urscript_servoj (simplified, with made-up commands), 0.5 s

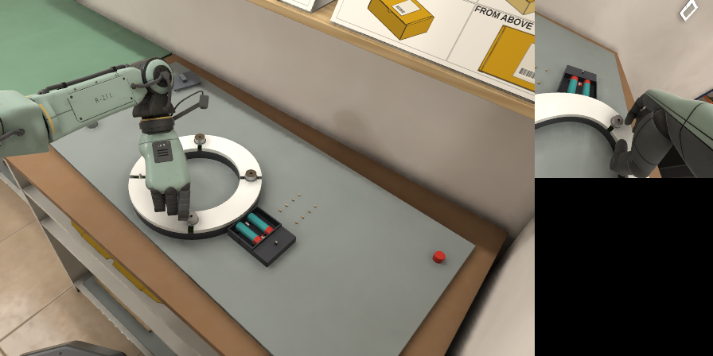R joints -8 13 67 -28 -105 129, 483 -51 828, 0 0 -100, -53 -85 0, 19, tips 22 29 128, 23 83 130, 8 52 89, -14 48 80. Torso joints 825. Base. Camera 168 -549 1510, 53 45 -72, 68 -73 5
servoj([-0.1404, 0.2259, 1.1754, -0.4953, -1.8245, 2.2523])
rq_move(213)
set_thumb([0.022, 0.029, 0.128])
set_index([0.023, 0.083, 0.130])
set_middle([0.008, 0.052, 0.089])
set_ring([-0.014, 0.048, 0.080])
set_torso([0.825])
set_base([0.000, 0.000, 0.0000])

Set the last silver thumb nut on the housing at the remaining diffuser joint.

servoj([-0.4272, 0.1728, 1.2473, -0.5719, -1.7203, 2.0447])
rq_move(212)
